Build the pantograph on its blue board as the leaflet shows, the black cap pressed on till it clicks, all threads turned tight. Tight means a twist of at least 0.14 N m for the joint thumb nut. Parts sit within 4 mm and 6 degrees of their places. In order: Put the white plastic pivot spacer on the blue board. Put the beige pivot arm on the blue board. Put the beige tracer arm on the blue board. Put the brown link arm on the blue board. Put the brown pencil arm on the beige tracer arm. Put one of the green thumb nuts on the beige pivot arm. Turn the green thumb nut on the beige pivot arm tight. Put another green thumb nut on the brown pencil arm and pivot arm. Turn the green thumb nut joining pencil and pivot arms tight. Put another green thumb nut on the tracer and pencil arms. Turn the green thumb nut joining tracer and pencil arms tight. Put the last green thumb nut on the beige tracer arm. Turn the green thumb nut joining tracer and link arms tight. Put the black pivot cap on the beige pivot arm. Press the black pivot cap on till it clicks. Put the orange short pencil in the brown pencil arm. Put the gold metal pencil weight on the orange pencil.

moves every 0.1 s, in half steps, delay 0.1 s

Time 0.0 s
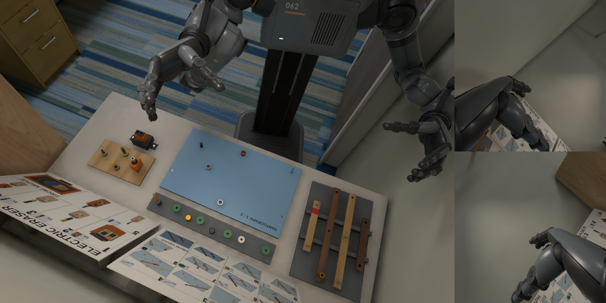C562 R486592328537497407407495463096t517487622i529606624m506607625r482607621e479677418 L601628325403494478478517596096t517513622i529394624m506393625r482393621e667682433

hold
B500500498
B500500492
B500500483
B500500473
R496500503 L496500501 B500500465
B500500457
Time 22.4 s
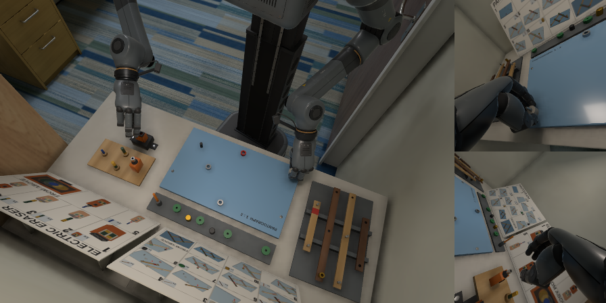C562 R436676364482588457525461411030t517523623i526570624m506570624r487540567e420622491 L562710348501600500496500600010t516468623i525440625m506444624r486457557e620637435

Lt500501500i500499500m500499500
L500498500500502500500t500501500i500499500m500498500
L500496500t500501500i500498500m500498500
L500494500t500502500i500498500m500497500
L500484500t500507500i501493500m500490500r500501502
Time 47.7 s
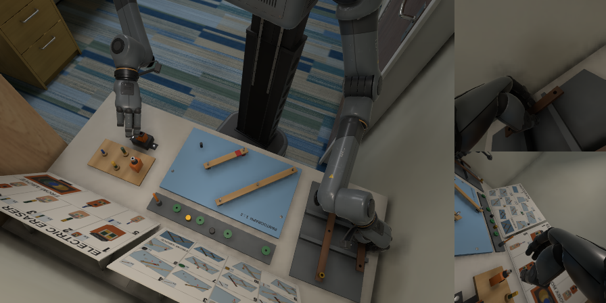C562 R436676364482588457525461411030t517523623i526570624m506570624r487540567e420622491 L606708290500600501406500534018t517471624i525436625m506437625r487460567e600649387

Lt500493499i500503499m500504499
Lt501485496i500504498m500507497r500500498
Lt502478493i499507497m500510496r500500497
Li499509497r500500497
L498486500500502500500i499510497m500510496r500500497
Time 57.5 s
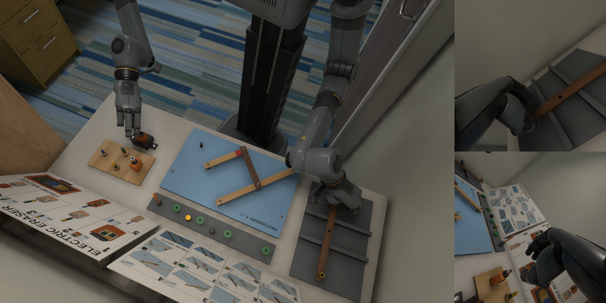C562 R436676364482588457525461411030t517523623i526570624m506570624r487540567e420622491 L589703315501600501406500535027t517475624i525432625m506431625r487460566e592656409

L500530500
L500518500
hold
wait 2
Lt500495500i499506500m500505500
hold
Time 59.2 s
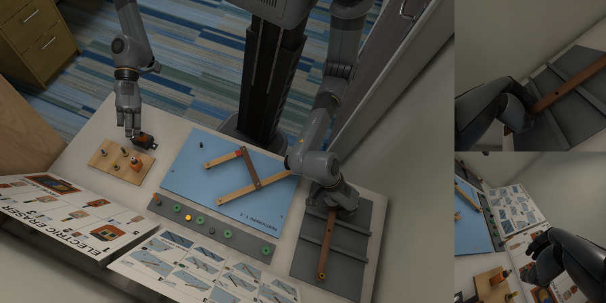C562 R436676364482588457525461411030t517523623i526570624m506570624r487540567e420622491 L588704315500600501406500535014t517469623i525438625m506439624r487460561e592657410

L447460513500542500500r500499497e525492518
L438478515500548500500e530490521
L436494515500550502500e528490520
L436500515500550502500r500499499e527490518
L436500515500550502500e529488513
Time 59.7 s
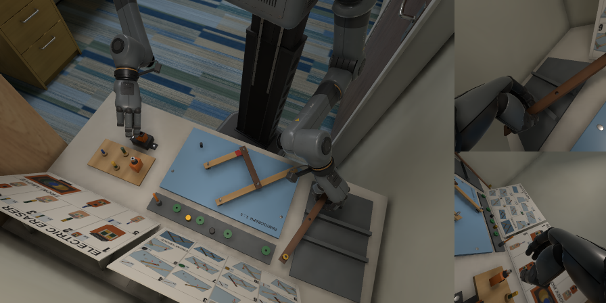C562 R436676364482588457525461411030t517523623i526570624m506570624r487540567e420622491 L575695318501600501425500567014t517469623i525438625m506439624r487459558e597655414

L436500515500550502500
L436500515498550502500
L436500515498550502500
L436500515500550502500
L436502515500550502500
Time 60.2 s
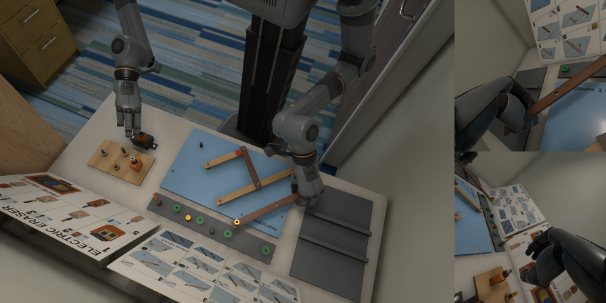C562 R436676364482588457525461411030t517523623i526570624m506570624r487540567e420622491 L557695321500600500464500593014t517469623i525438625m506439624r487458557e604652416

L435500513500550502500e525488478
L435498513500550502500e524488472
L436500515500550502500e519490468
L436500515500550502500e516490465
L435500513500550502500
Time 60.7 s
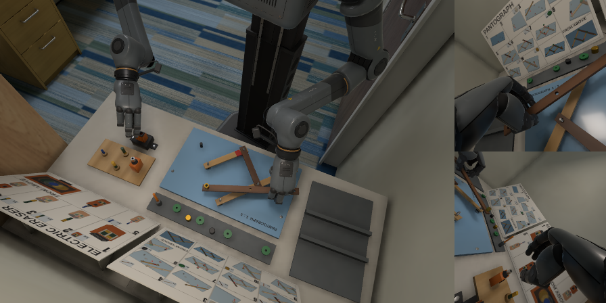C562 R436676364482588457525461411030t517523623i526570624m506570624r487540567e420622491 L539696325500600500510500599014t517469623i525438625m506439624r487458557e610649409

L435498513500550502500
L435498513502550502500
L435498513502550502500
L435500513500550502500
L433500513500550502500
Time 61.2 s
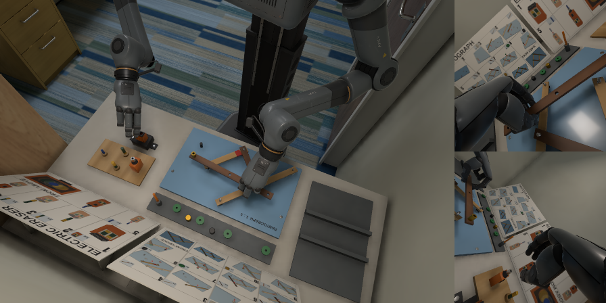C562 R436676364482588457525461411030t517523623i526570624m506570624r487540567e420622491 L522696329500600501555499584014t517469623i525438625m506439624r487458557e611646397

L433498513502550502500
L435498513502550502500
L437500513502548502500
L441502510502544502500
L453508508500536502500
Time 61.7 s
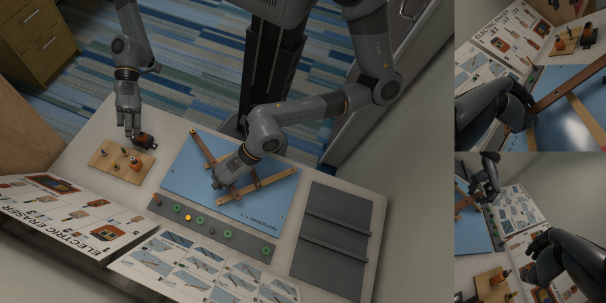C562 R436676364482588457525461411030t517523623i526570624m506570624r487540567e420622491 L504696333500600502587499550014t517469623i525438625m506439624r487458557e607643380

L470520505500524502500
L484520503500512502500
hold
hold
hold
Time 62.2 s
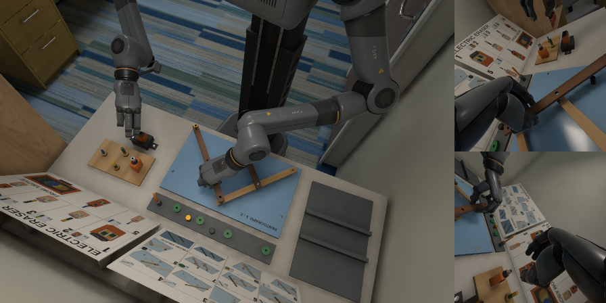C562 R436676364482588457525461411030t517523623i526570624m506570624r487540567e420622491 L496699335500600502595499532014t517469623i525438625m506439624r487458557e602642373

hold
L500504498502500502500
L502508498505502505500
L502508498
L502510500
L500508502
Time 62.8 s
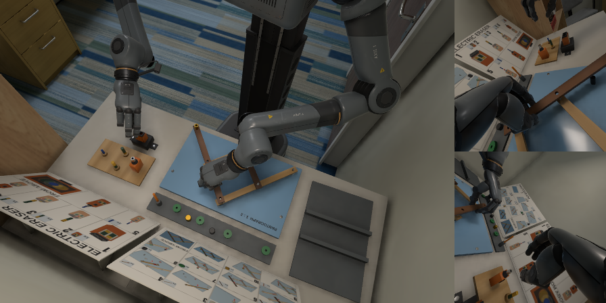C562 R436676364482588457525461411030t517523623i526570624m506570624r487540567e420622491 L496701335498600504595501531014t517469623i525438625m506439624r487458557e603641373

L500506500
L498504500
L498504502t504474490m500510496r500499499
L500504502
L502504500
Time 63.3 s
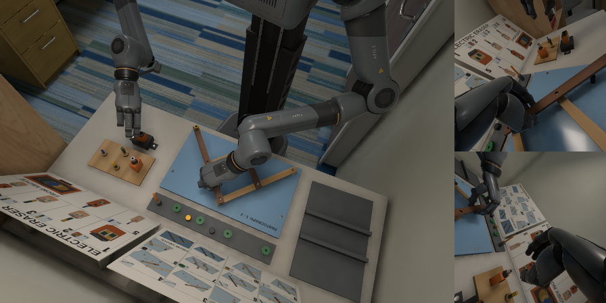C562 R436676364482588457525461411030t517523623i526570624m506570624r487540567e420622491 L496702335497600504595501531014t517469623i525438625m506439624r486458557e602642374

hold
hold
hold
L500502500500502502500
L500506500498502502500
L502510500
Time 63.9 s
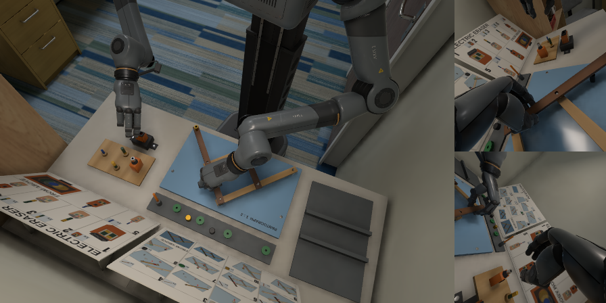C562 R436676364482588457525461411030t517523623i526570624m506570624r487540567e420622491 L496703335497600504595502531014t517469623i525438625m506438624r486457556e602642374

L500512502
L500512500
L500510500
L500508500
hold
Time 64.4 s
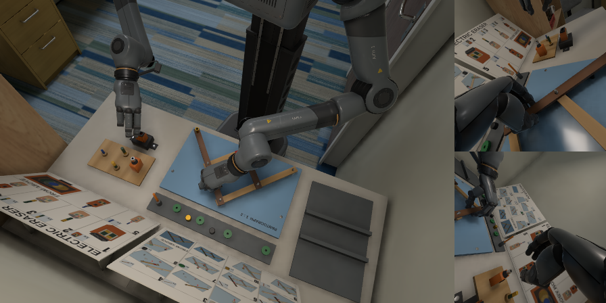C562 R436676364482588457525461411030t517523623i526570624m506570624r487540567e420622491 L496706335496600504595502530014t517469623i525438625m506438624r486457556e602643374

L500500500
hold
L500500500
hold
hold
